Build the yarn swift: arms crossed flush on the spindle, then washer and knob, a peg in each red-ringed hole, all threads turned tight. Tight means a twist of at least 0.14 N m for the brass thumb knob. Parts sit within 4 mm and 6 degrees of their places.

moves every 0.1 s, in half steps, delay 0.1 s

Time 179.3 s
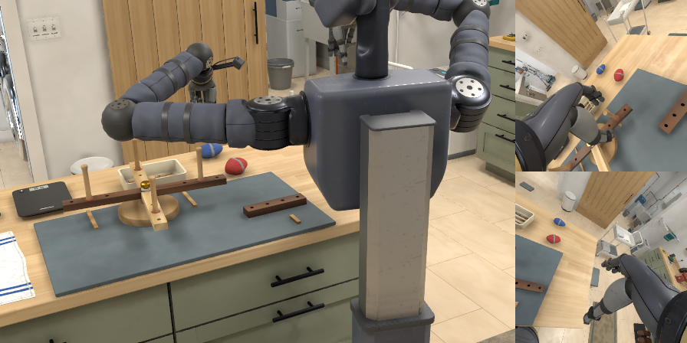C523 R549602703500600500484500599096t515488623i521606624m504606625r487607622l472604602e632573682 L458639695500600500506500400060t515491624i524416625m506415625r490460566l479461560e416610605

done
